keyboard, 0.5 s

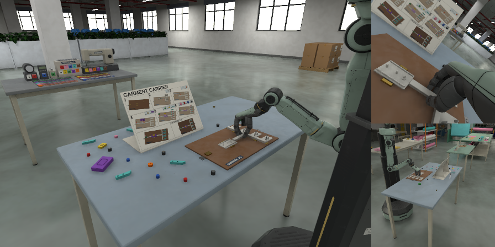R 298 510 1042, -3 100 -2, -65 -1 76, 13, tips 20 39 148, 32 70 151, 8 71 149, -14 52 67. Base. Camera 1387, 0 40 92, 100 0 0

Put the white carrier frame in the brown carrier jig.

> r2 z17 thumb -1 -21 3 index 1 19 1 middle 1 13 2 ring 0 -2 5
